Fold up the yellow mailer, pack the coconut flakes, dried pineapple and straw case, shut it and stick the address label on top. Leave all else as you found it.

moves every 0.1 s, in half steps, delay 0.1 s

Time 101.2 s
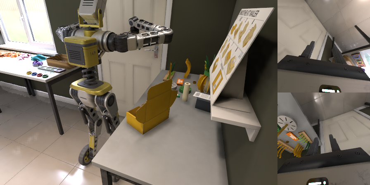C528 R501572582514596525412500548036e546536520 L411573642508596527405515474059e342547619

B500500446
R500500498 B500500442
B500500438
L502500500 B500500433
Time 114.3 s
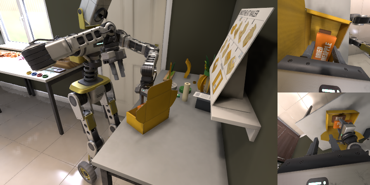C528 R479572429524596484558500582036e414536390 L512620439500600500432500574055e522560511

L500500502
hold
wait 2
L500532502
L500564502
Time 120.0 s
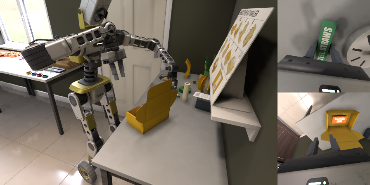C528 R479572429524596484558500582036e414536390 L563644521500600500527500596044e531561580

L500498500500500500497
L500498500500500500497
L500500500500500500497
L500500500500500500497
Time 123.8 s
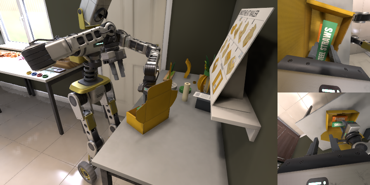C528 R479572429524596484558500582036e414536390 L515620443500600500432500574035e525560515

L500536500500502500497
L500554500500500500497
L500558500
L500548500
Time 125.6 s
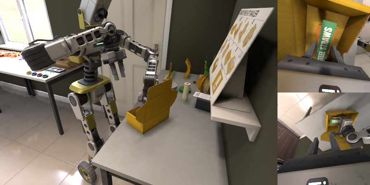C528 R479573428522597491562493578036e412538390 L515632443500600500433500574050e523566514

R524524476576548505500 L519434532504562487497e526456525
R526520476576548505500 L530446541505582483500e529456535
R527518474576548505500 L535452546505592481500e529460543
R529516472575548502500 L541454545505594481500e530462554
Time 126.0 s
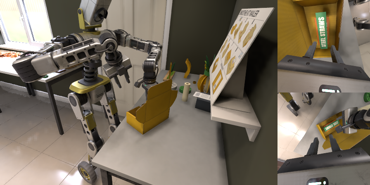C528 R485578422525587542586460532036e402549389 L520615450511599499474503597047e530554522

R531514471575548502500 L544454540505596481497e527462557
R532514469576548505500 L545458532497596481500e527468571
R530514466576546505500 L547462524489596484500e525476583
R530512465574546504500 L550464518484596485500e521482595
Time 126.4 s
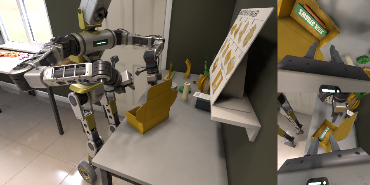C528 R492581416543555571589461476036e397558390 L530605458521597487544503590044e536547538

R533510461574548504500 L552464517484596487497
R533510459574548504500e482568521 L551466513484594487500
R531512461570544504500e485582530 L549468510484592487500
R519510473546528502500e492558523 L548472506484588489500
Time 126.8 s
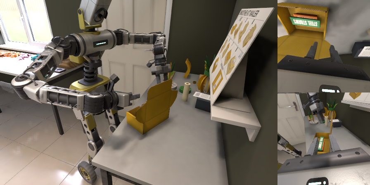C528 R499583407568516572573490433036e394572394 L540598461512592463591504541041e538546555

R506504489518512501500e494522509 L546476504483584493500
L546480502484580497497
L545482497484578501500
L542486493485576504500e498536453
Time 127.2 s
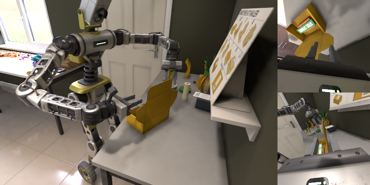C528 R500584405574507567567501426036e393575395 L549593462492587452599502488038e538548559

L537490494487564504500
L529494495489552504500
L527494496489546502500
L527494496491544503497
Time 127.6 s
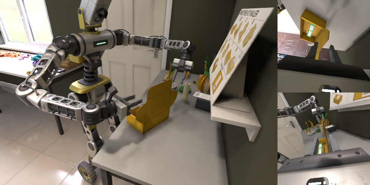C528 R500584405574507567567500426036e393575395 L558590461464581454580502441038e537553544

L521496497494534501500
L511498498496516499500
hold
hold
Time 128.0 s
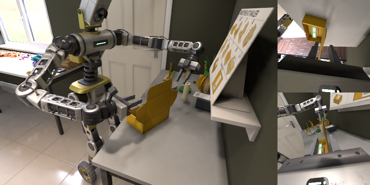C528 R500584405574507567567500426036e393575395 L561590460454578458567500426035e535551534

hold
L500500500
L500500500
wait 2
R525502518500500500495e519518507 L488524488502500500496
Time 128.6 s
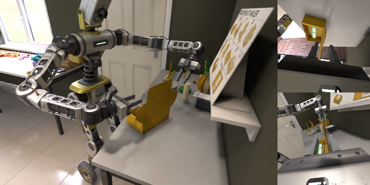C528 R500584405574507567567500426036e393575395 L561590461455579458568500426035e535551534

R548504538502498500490e540534515 L474548473502500502491
R559506546e549540520 L469560466502500502500
R556506542502500502500e546532518 L473554469502500502500
R537502531 L479538478
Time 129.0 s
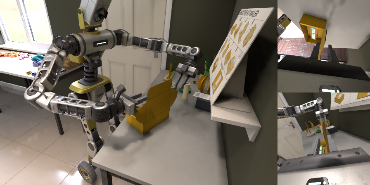C528 R510585412573507568568501427026e402582399 L556599455454579459567502426026e533556531

R522500516 L488522488
R509500508
L498502500
hold
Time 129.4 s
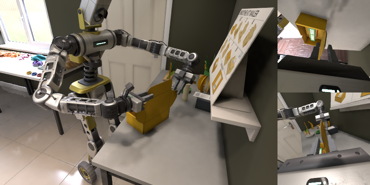C528 R514585416573507568568502427026e405583399 L554603453453579460567502426026e533558530

hold
R500500500500500500474 L500500500500500500474
hold
hold
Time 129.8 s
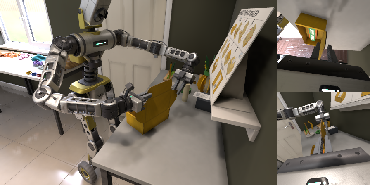C528 R514585416573507568568502427002e405583399 L554603453453579459567502426002e533558530

hold
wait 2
R492504509466500470500
R485506518435500440500
R480514521421500428500
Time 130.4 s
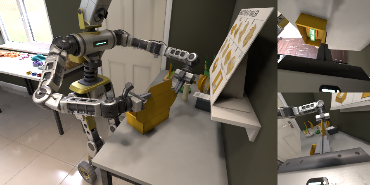C528 R514585417574507567568490427002e404584400 L554603453453579460567502426002e533558530

R483518519417500425500
R485524516417500425500
R490528512417500425500e486540534
R492532509417500425500e496540536
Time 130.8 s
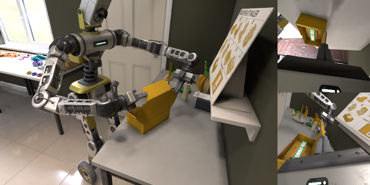C528 R509589421578504563537417459002e397594407 L554603453454579459567501426002e533558530

R495532505417500427500e504540539
R500534500417500427500e513538541
R505534497419500428500e522534538
R508532491419502428500e529528533
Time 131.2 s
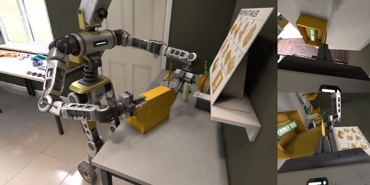C528 R509595422578498563484403516002e400602416 L554603453454579459567502426002e533558530

R510528489424502433500e532520528
R507518493450502457500e522510516 L500500500
R504508499484502487510
R499498504514500514507
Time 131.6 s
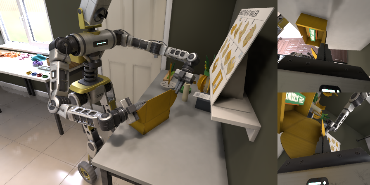C528 R510599420577495564451431553003e404605419 L554603453454579459567501426002e533558530

R495492507535500532504
R493488507544500542500
R489488504542500539505
R470490483522498526500
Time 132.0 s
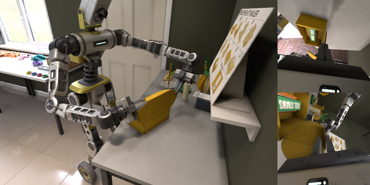C528 R509597421578497563469411534021e400603417 L554603453453579459567502426002e533558530

R450492459494494509504 L498500498
R451488455456480499500
R465484464426468494504e511436435
R477482470412462493500 L502500502
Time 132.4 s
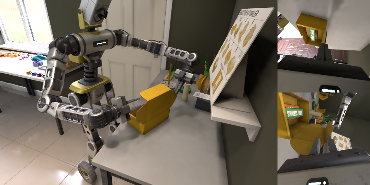C528 R501596415574507567473412539025e397598411 L554603453453579459567502426002e533558530

R481486468412460493503
R488494465412460493500
R496504465412462493500
R504512464410462493500
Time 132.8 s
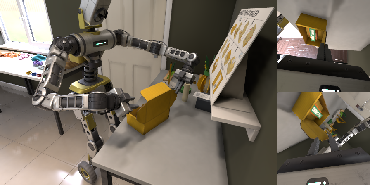C528 R497593408555549567452452574032e403584400 L554603453453579459567502426002e533558530

R508514465418464494500
R506508477448478495500
R501502492480492499500
hold
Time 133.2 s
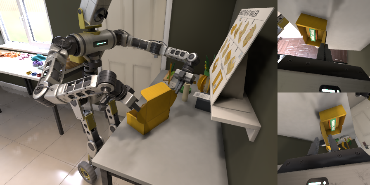C528 R498595401544579543433498574032e408576396 L554603453453579459567502426002e533558530

R500500500
R504506503502500500492
R519526509502498500500
R532546517
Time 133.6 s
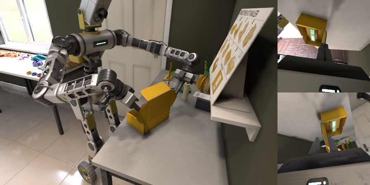C528 R498596401544579543432498574024e408576396 L554603453453579459567502426002e533558530

R528542517500498500500
R514524511
R505510505
hold
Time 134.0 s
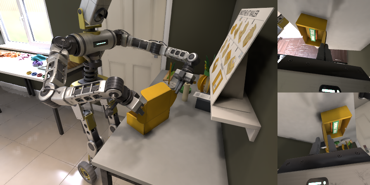C528 R503603404543579544431498572024e412579398 L554603453453579459567502426002e533558530

hold
R500500500500500500476
hold
hold
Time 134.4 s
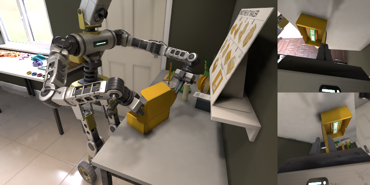C528 R503604405543579543431498573016e412580399 L554603453453579459567502426002e533558530

hold
hold
hold
R495500507498518498500 L495502503498482498500
R492500513497534495500 L488502508497464495500
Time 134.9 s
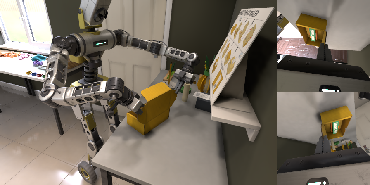C528 R503604405544579543432498573002e412580399 L554603453454579459568502427002e533558530

R489500518497542495500 L483502515495456495500e519512603
R491502519497542495500 L484502513496456497500
R491502519499542496500e467526515 L484502511496456499500
R492502521500550498500e485548530 L480502509498448500500
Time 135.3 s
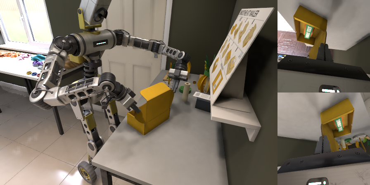C528 R501604408557578524457503590002e402582399 L551604455472578444588497452002e536561550

R496502522502558500500e501562545 L477502506500440502500
R496502524502564500500e512558547 L475502506500438502500
R500502522502566500500e524546540 L473502504500438502500e498496526
R504502523502566500500 L472502499499436504500e495522507
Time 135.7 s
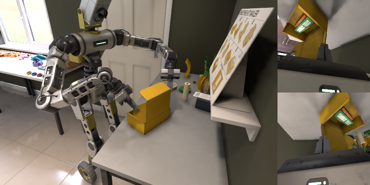C528 R500604413564577498500503600002e400593407 L546604457499577436600497494002e536559563

R506502523502566500500 L473502493499434504500e490548484
R508502524502570498500 L473504489500432502500e484570461
R512504526501582496500 L470506485496420501500e477582431
R513508533496586487500 L467510488488412498500e471578420
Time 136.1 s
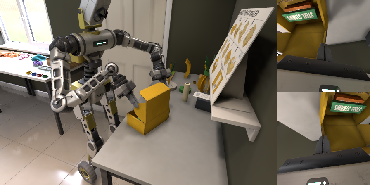C528 R501604418556576467550501587002e411600415 L540604456530576442590498544002e534567560

R500518535482562473500 L467520503472436485500e469568464
R484528534468528462500 L470530519460470471500
R475536530458506461500 L473538528456492462500
R475538526456498460500 L477542527458500461500
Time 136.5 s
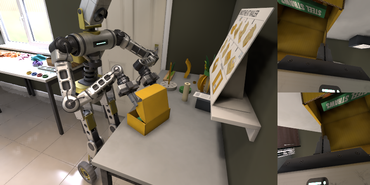C528 R500608425553556436578497563002e416607427 L534607457561555443567502574002e528582554

R478542521456498460500e435510501 L482546523458502459500e454552555
R481544519458500462500e457506505 L484548522460500461500e455548537
R490530512472500475500e479506507 L487534514474500473500
L495516505489500490500
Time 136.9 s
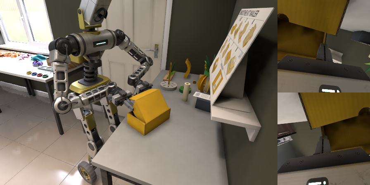C528 R495617429565517426576495565002e402610428 L529616462571516431569505572002e518594565

hold
hold
R500498500500500500516
hold
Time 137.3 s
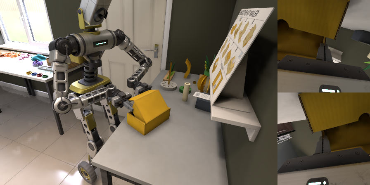C528 R495617430565514425576495565017e401611428 L529617462571513431569505572002e517596566

hold
L500502500
R498500502
R476496520500498500500
R453492537500494502506
